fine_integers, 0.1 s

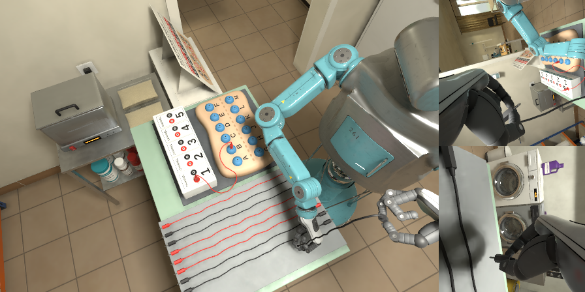R 502 135 916, 59 9 -81, -13 99 1, 0, tips 15 36 124, 16 58 125, 7 43 72. L 473 159 1384, 73 -42 -54, 50 87 0, 1, tips 18 -35 106, 19 -57 107, 7 -45 63. Base. Camera 757 87 1896, -22 -39 -89, -83 56 -3
50224,13493,91614,-1601,25040,676,0,1522,3649,12426,1594,5823,12507,672,4326,7184,47289,15917,138421,5584,20795,-3030,139,1772,-3461,10601,1857,-5707,10682,670,-4492,6277,0,0,0

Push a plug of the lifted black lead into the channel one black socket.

50257,13485,91616,-1598,25040,675,0,1722,5349,11826,1894,4123,11907,672,4326,6884,47284,15917,138429,5583,20793,-3030,0,1870,-4332,10168,1968,-5013,10353,671,-4494,6267,4,-2,2
